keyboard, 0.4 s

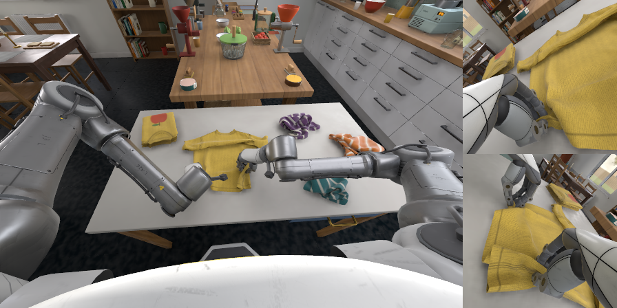R 65 591 352, 0 100 0, -87 0 50, 0, tips 18 47 131, 24 63 135, 6 63 135, -11 60 132. L -131 597 300, 0 100 -1, 41 0 -91, 3, tips 18 -46 130, 24 -63 133, 6 -67 134, -11 -67 131. Base. Camera 1413, 0 80 60, 100 0 0

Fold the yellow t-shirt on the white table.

L> a1 f1 w3 x3 thumb 0 -2 -1 index -1 2 -1 middle 0 3 -1 ring 0 2 0
